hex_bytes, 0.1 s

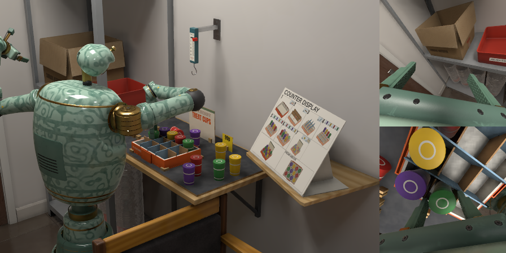R -176 946 2355, 0 100 0, -13 0 -99, 61. L -846 610 2588, 19 41 89, 75 53 -40, 110. Base. Camera 1033, 0 36 93, 100 1 0

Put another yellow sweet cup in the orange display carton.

81B80974C80080080070F800800800800800800000800800800
